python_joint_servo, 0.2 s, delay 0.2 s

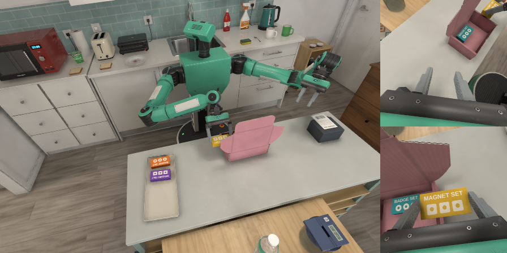R joints 86 29 -70 105 -126 97 69, 668 -94 119, 63 -1 -78, -3 -100 -1, 97. L joints 79 48 -35 84 -85 101 -25, 658 333 233, 30 -54 -79, -87 -49 0, 44. Torso joints 461. Base. Camera 1289 -339 842, -72 11 -69, 23 97 -8
right.servo_j([1.509, 0.507, -1.219, 1.837, -2.207, 1.685, 1.211])
right.gripper.move(0.097)
left.servo_j([1.371, 0.844, -0.604, 1.473, -1.486, 1.771, -0.437])
left.gripper.move(0.044)
torso.move(0.461)
base.move(0.000, 0.000, 0.000)

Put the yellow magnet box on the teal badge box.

right.servo_j([1.530, 0.332, -1.252, 1.717, -2.251, 1.686, 1.239])
right.gripper.move(0.089)
left.servo_j([1.373, 0.842, -0.604, 1.475, -1.486, 1.772, -0.434])
